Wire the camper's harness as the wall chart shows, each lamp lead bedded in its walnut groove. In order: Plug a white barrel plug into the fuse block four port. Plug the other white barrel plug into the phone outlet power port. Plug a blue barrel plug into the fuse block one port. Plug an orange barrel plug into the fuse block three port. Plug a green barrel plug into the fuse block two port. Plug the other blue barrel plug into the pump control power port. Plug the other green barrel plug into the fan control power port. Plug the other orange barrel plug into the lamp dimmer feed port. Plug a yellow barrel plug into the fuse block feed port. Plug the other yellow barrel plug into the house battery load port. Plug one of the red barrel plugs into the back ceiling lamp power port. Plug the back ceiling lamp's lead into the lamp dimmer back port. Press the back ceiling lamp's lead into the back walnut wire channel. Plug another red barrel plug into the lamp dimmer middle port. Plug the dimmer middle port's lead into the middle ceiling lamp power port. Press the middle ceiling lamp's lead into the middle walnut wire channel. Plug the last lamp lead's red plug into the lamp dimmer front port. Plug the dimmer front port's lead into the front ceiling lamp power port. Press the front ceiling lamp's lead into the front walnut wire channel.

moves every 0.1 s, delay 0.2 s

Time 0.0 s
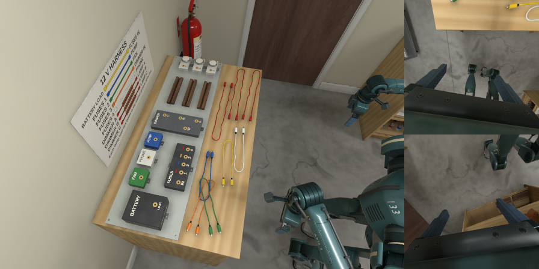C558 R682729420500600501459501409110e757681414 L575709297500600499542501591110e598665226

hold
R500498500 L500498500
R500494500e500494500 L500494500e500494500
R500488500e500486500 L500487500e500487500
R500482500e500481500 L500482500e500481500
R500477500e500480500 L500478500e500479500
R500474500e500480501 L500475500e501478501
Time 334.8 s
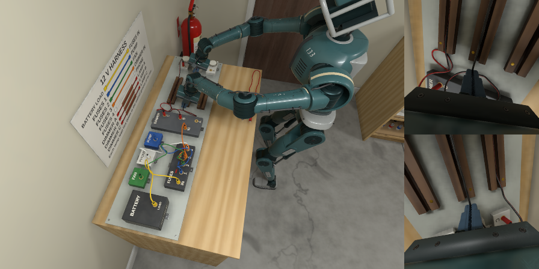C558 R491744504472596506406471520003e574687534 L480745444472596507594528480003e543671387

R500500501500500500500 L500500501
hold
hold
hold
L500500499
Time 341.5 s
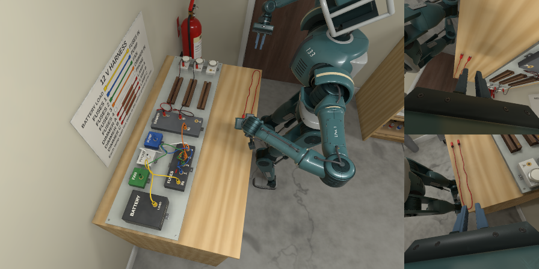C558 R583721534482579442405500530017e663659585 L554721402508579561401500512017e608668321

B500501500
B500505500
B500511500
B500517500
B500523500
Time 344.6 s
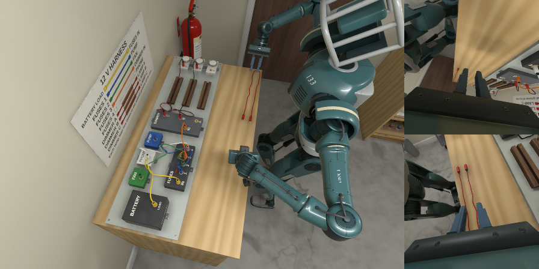C558 R571723486482579441404500529024e649665547 L545721363507579561401500512017e599668282

R487518455500499500500
R488523457500498500500
R489529461
R490533465
R493529474500500501500e479524486
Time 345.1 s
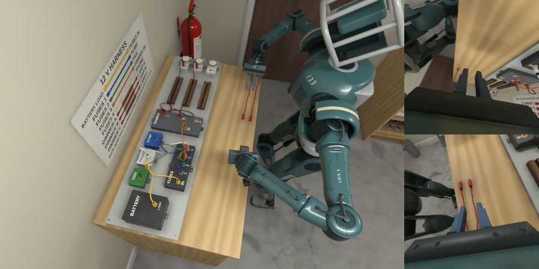C558 R564732461485579441403501526024e627687545 L545721363507579561401500512017e599668282

R495521483e487515490
R497511491e494507495
hold
hold
hold
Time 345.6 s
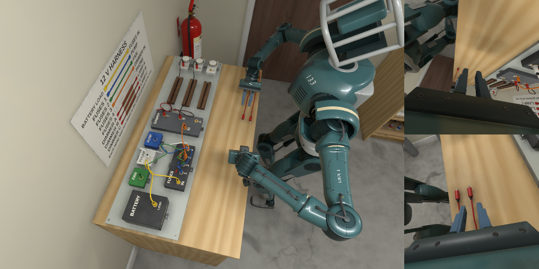C558 R561745447485579440403500525024e617699539 L545721363507579561401500512017e599668282

hold
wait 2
R497501491494500502500
R494503481487500503500
R493507473482500504500
R492510470480501505500
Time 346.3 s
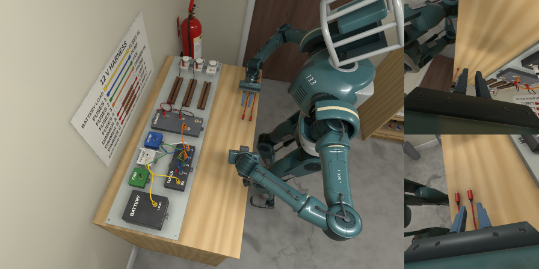C558 R560745445483575436403500525024e617699538 L546721363507579561401500512017e599668282

R494514479487501504500
R498516491495500502500
R500512497
R500509499
hold
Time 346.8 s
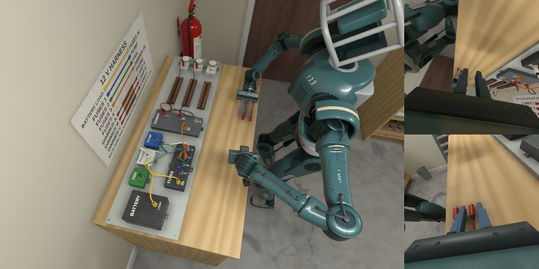C558 R557752435480558421403500525024e619708533 L545721363507579561401500512017e599668282

R500502500
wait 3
R500501500
R500500500500500499476
hold
R501500500
R501500500
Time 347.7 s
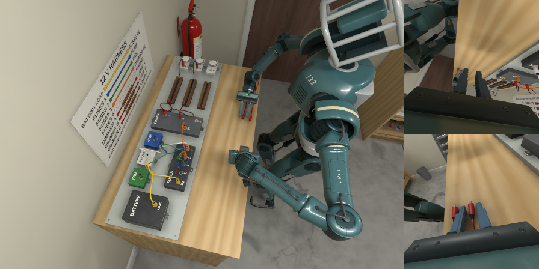C558 R557753434479557421403500525021e619709533 L545721363507579561401500512017e599668282

R500498500
R500488500
R500474500
R499458500501499501500
R497449500502498502500
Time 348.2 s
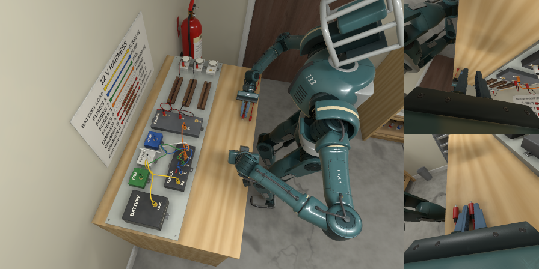C558 R558751434480557421403500525012e619709533 L545721363507579561401500512017e599668282

R491452498507492506500
R484463496512486511500e462485495
R479477495515483513500
R477490496516482514500
R477496496516482515500
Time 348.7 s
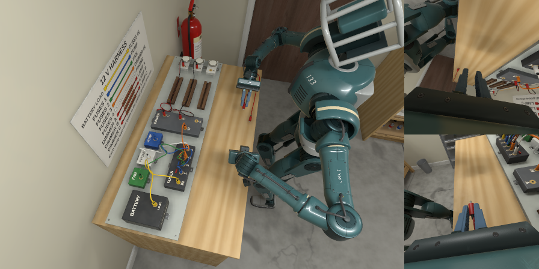C558 R554728434483564425402489514012e608701535 L546721363507579561401500512017e599668282

R477498496516482515500
R477498496516482514500
R476497496516482514500
R476498496516482515500
R476497496516482515500
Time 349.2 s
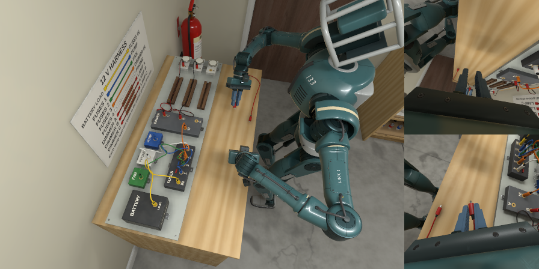C558 R541724431486580442410465473012e589695525 L545721363507579561401500512017e599668282

R475497496516482514500
R475497496516482514500
R475497496516483515500
R475496496516483515500e482480482
R475496496516482515500
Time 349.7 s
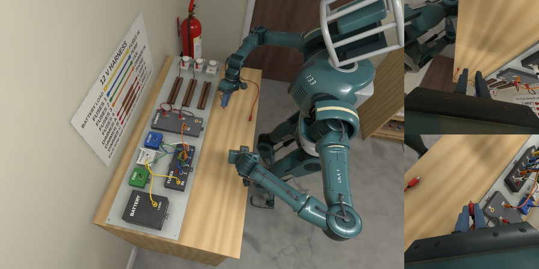C558 R528723429479590463438459434012e575687514 L545721363507579561401500512017e599668282

R474495496516482514500
R474495496516482514500
R474495495516482515500
R474496495515482515500
R474498495515482514500
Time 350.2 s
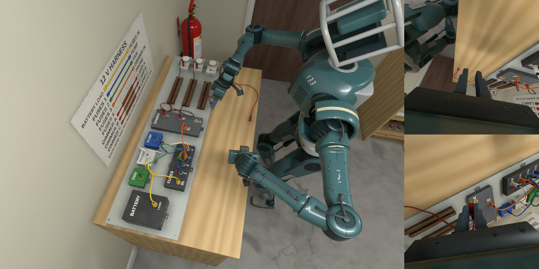C558 R514720426464591482475471407012e566678504 L545721363507579561401500512017e599668282

R473507495515484513500
R475519494513486512500e495499486
R481529496508491508500
R489532498
R494529499
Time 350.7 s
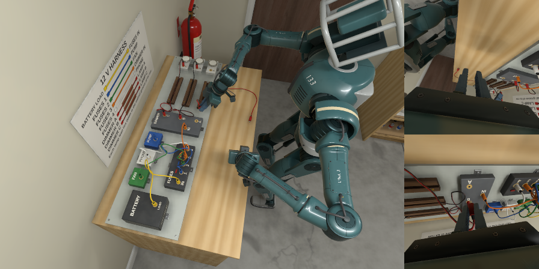C558 R499723423445583492510498401012e562674495 L545721363507579561401500512017e599668282

R496522499
R498512500
hold
R501500500500500500500
hold
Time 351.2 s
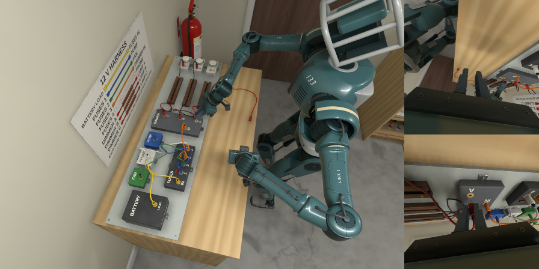C558 R495736423443582493513500401012e562681492 L545721363507579561401500512017e599668282

R500500500
hold
hold
R501504499
R502508499
R502509500
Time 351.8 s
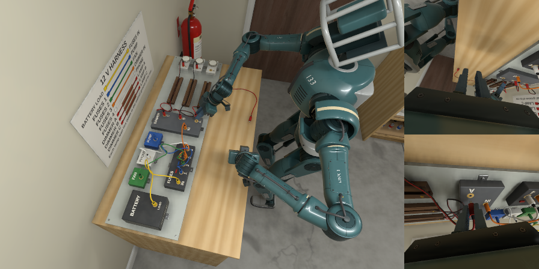C558 R495736423443582493513500401012e562681492 L545721363507579561401500512017e599668282

R501506500
R500506500
R500505500
R498504500
R498505500
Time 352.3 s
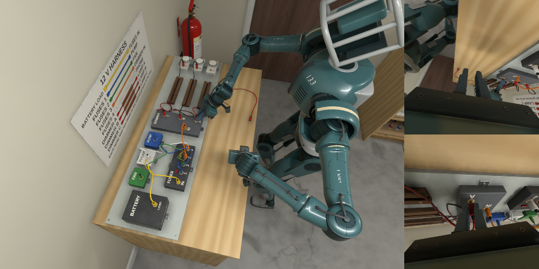C558 R496740423443582493513500401012e563683492 L546721363507579561401500512017e599668282

R499506500500500498500
R500507500
R501509500501500497500
R501511500501500496500
R501513501
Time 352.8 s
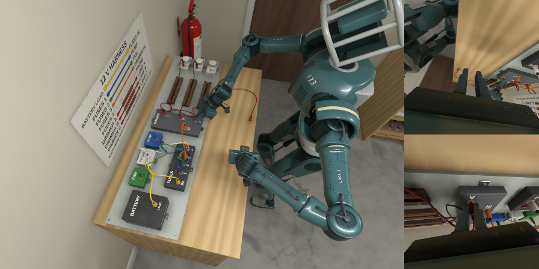C558 R495741422444582492513500401012e563684491 L546721363507579561401500512017e599668282

R501515501
hold
hold
hold
R501505500
R500500500e498495498
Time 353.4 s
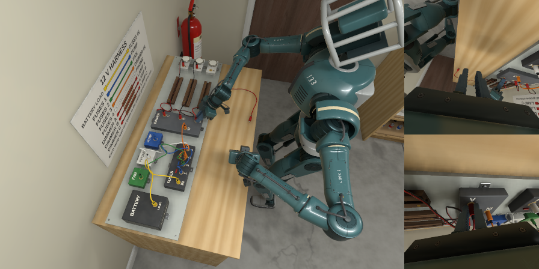C558 R496742422445583493513500401012e563684490 L546721363507579561401500512017e599668282

R500499500
hold
hold
R501499500500500499514
hold
hold
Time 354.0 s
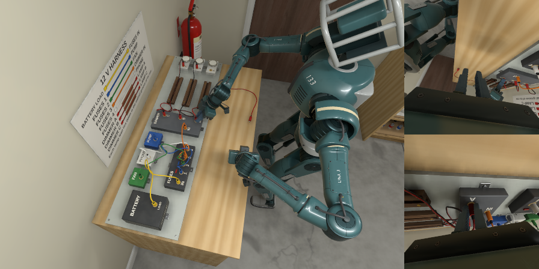C558 R495742422446584493513500401012e562683490 L545721363507579561401500512017e599668282

hold
hold
R500499501
R503492501
R509482501
R513468502
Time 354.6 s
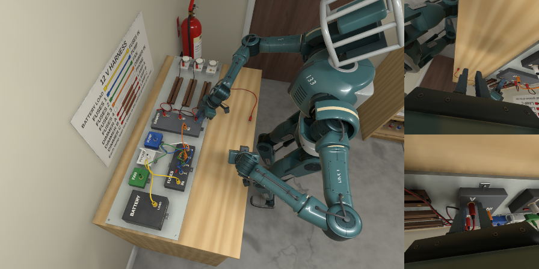C558 R496742422447585493513500401026e562683490 L545721363507579561401500512017e599668282

R515454502e500475513
R517447503499502499497e500471512
R519450504496507496500e501476510
R521466507492513492500e503487511
R525486508489519489500e505498513
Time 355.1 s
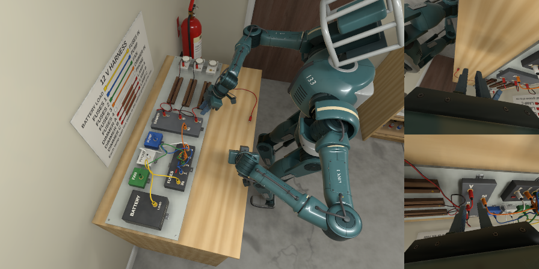C558 R503722423447585493512499401026e562673496 L545721363507579561401500512017e599668282

R528503509487522488500
R529510509486522487500
R528510509486522487500
R527510508487522488500
R527510508487522487500
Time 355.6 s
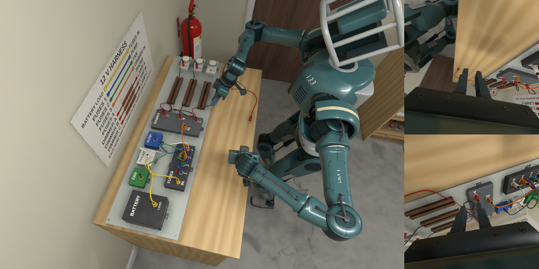C558 R517716428461592489476479405023e565673503 L545721363507579561401500512017e599668282

R527510508486522487500
R528510507486522488500
R528510507486522488500e518514520
R527510507486522487500e521514522
R526509507486521487500
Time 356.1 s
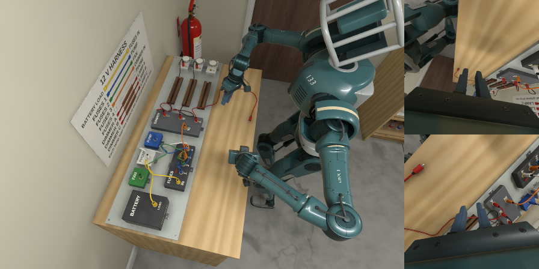C558 R533722433478594476431467435023e575684516 L545721363508579561401500512017e599668282

R528510508486521487500
R528512508487522488500
R530515508487522488500
R532518509486522487500
R535524511486522487500
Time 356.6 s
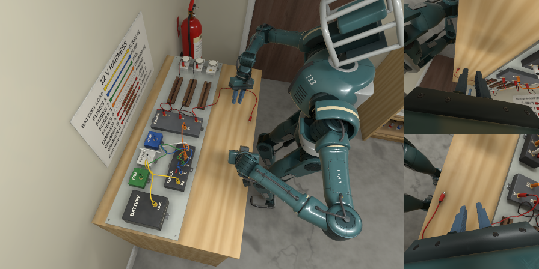C558 R547727437485591460407473473023e586692525 L545721363507579561401500512017e599668282

R538530512486522488500
R536530511488519489500
R529524509490514491500
R519515505494509495500
R508507502498504498500
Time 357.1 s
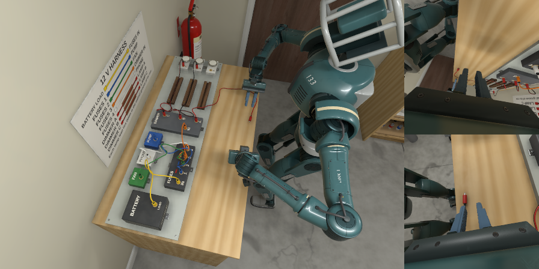C558 R565741443485581444402494517023e613699537 L546721363507579561401500512017e599668282

hold
hold
hold
hold
hold
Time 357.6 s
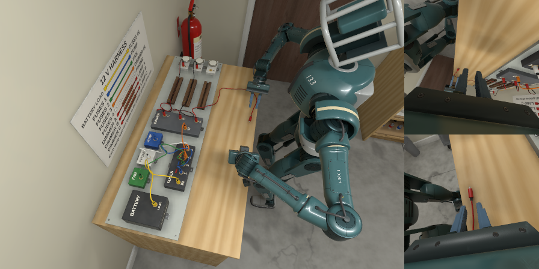C558 R570745444485579441403500525023e620699539 L545721363507579561401500512017e599668282

hold
R497501492494501501500
R495503483487502503500
R493507475482503505500
R492511472480503506500e505517492
R494514480487502504500
R496515492495501502500
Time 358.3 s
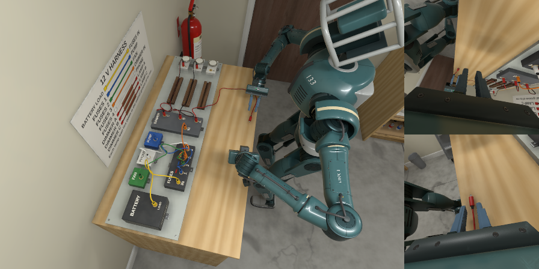C558 R568747437480567429404500527023e622702538 L545721363507579561401500512017e599668282

R499512497
R500509499
hold
hold
hold
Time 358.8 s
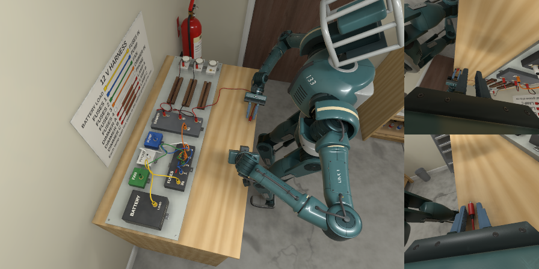C558 R567754432476558422404500529023e622708535 L545721363507579561401500512017e599668282

hold
hold
R500502500
hold
R500503500
R500505500
R500500500
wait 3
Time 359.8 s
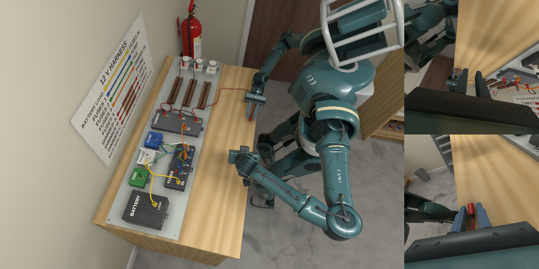C558 R567754432476557422404499529023e623708535 L546721363507579561401500512017e599668282

hold
hold
R500500500500501500500
R501500500499501500477
hold
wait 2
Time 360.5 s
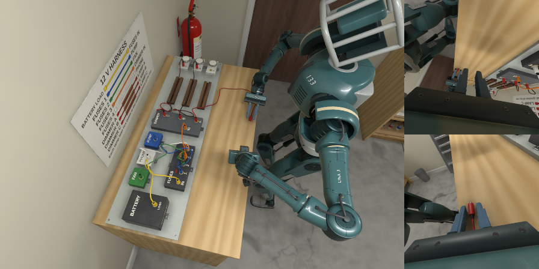C558 R567753432476557422404500529019e623708535 L545721363507579561401500512017e599668282

R500498500
R500487500
R500472500
R499456502501499500500
R497446504503498501500
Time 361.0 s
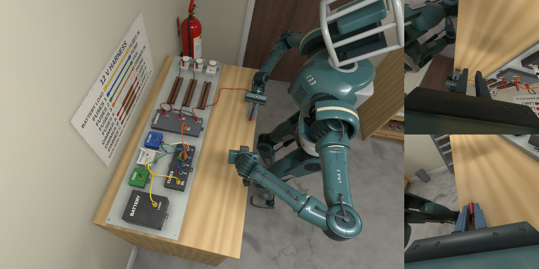C558 R567751432476557421404500530012e623707536 L545721363507579561401500512017e599668282

R492443511509493504500
R487448520514489507500
R482457526518486509500
R478464530521484510500
R476467532523482510500e468470498
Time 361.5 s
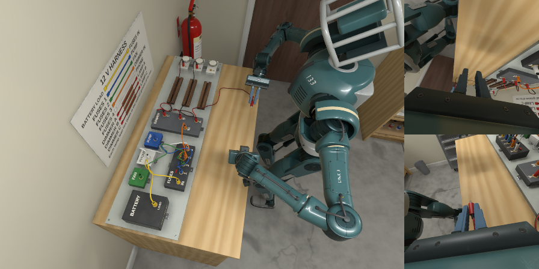C558 R564724437479565427403491521012e616696540 L545721363507579561401500512017e599668282

R475469532523483510500
R474469532523483511500
R474470533522483511500
R475470533522483510500
R474468533523483510500
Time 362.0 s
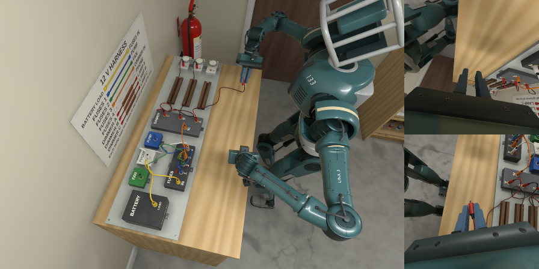C558 R551705454483587453406472482012e601681539 L545721363507579561401500512017e599668282

R473468533523483511500
R473468533523483511500
R473467533523483511500e491472494
R473466532522484511500e497466496
R473466532522484511500e500469497
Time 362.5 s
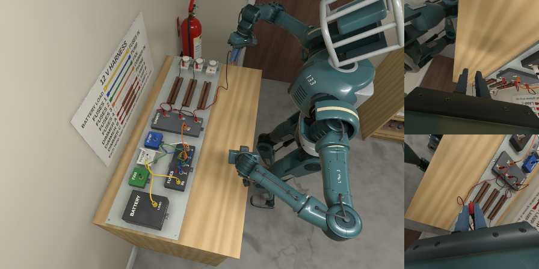C558 R537687472474596486424471442012e591667535 L545721363507579561401500512017e599668282

R472467532523483511500
R472476533523483511500
R474491532521484510500
R481520525514489507500
R489546517508494504500
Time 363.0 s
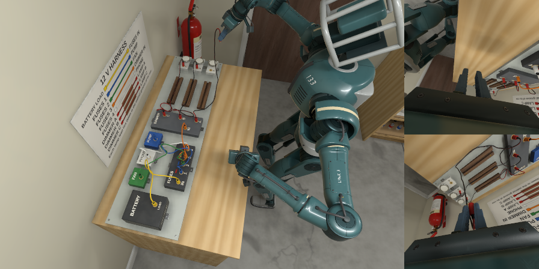C558 R522670489455588515452490413012e591654533 L545721363507579561401500512017e599668282

R496560511
R499562508
R500561507
R500560507
R499557510
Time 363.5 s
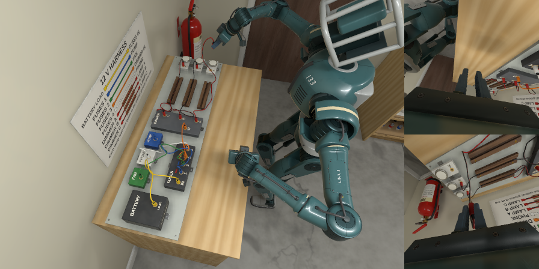C558 R516693499447582522462500408012e597666538 L545721363507579561401500512017e599668282

R499552514
R500544518
R500539522e515507506
R500534524499500501500e514505505
R500530524
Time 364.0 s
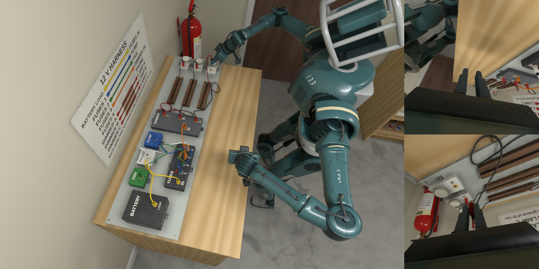C558 R516722506448582522462501408012e603678541 L545721363507579561401500512017e599668282

R501523520
R501516514
R500508507
hold
R500500501
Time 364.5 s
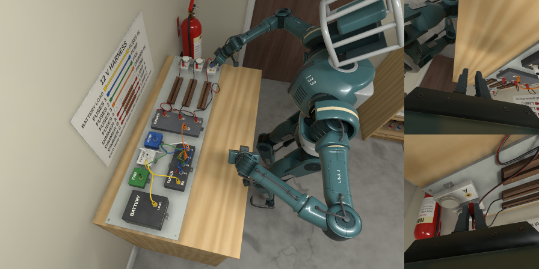C558 R516737517447582522462500408012e609680543 L545721363507579561401500512017e599668282

hold
R500500500
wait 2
R500504499
R501507499
R501508500
R500507500
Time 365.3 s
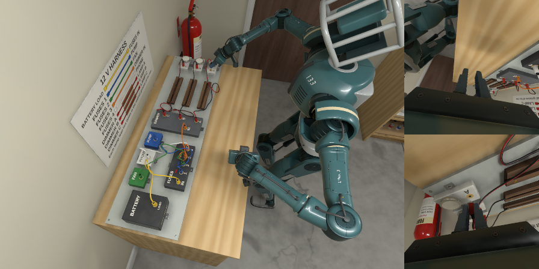C558 R516738518447582522462500408012e609681542 L545721363507579561401500512017e599668282

R500506500
R500505500
R499504500
R498504501500500499500
R498506501499500498500
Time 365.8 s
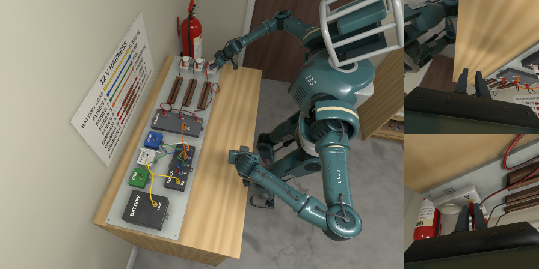C558 R516742518447582522462500408012e609682542 L546721363507579561401500512017e599668282

R499507500499500498500
R499510500499500498500
R500512500499500497500
R500513500
R500515500
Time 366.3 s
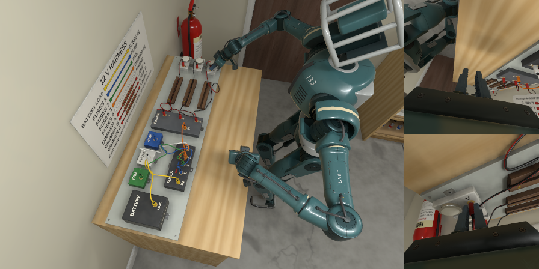C558 R516742518448583521462500408012e608683542 L546721363507579561401500512017e599668282

hold
R501512500
hold
hold
R501506500
R502501501
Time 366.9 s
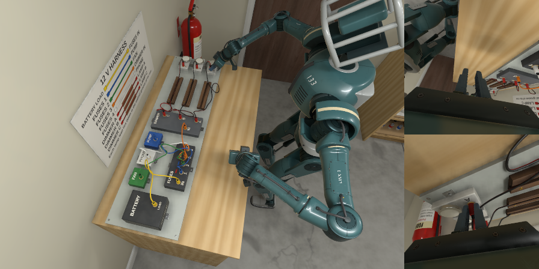C558 R516744518448583521462500408013e608683541 L546721363507579561401500512017e599668282

R502500500
hold
R502500500
hold
R500500500500500500500
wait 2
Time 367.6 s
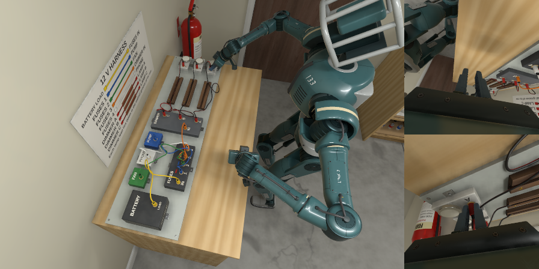C558 R516744518449584521462500408013e608683542 L545721363507579561401500512017e599668282

hold
R500500500500500500513
hold
hold
hold
hold
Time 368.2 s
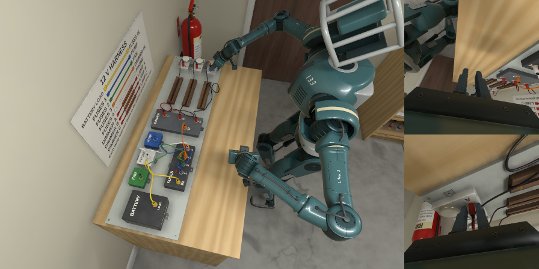C558 R516744518449584521462500408024e608683542 L545721363507579561401500512017e599668282

R501499500500500499500
R503497500
R506489499499500499500
R510480497
R513466495
R514453494500500500503
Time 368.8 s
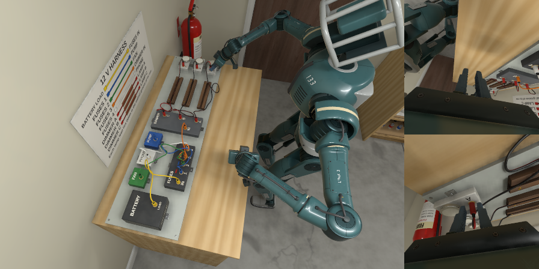C558 R517742518450584520462500408026e609682542 L545721363507579561401500512017e599668282

R515448494498503499500
R516451494495506497500
R520467493490511494500
R525486492485516492500
R527499491482519491500e509493503
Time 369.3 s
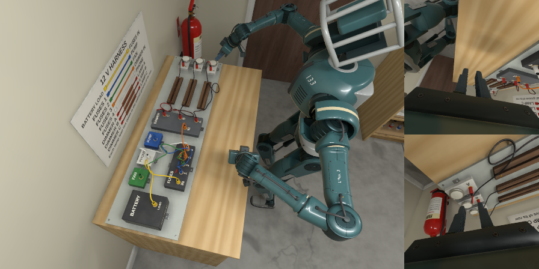C558 R525718514452586519458497409029e614674545 L546721363507579561401500512017e599668282

R528504491482520491500
R528505490482519491500
R527505489482518491500
R526505489482519491500
R526505489482519491500
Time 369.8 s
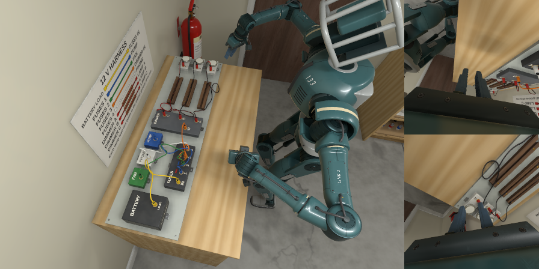C558 R539716510470595503429480433029e620671547 L545721363507579561401500512017e599668282

R526505489483519492500
R526505489483519492500
R526503490482519491500
R526503489482518491500
R525503489482518492500
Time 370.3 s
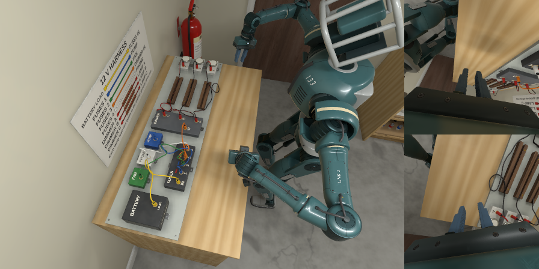C558 R554718504482596479407476471029e631671548 L545721363507579561401500512017e599668282

R524503489482519492500
R524503489482519491500
R524503490482518491500
R520502492485515493500
R514501494489512495500
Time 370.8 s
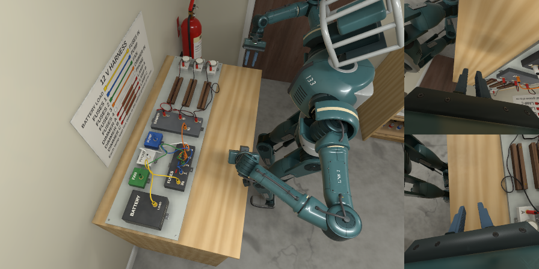C558 R568720498484587452401489512029e647667548 L545721363507579561401500512017e599668282

R508501496494506497500
R502500499498502499500
R500500500
hold
hold
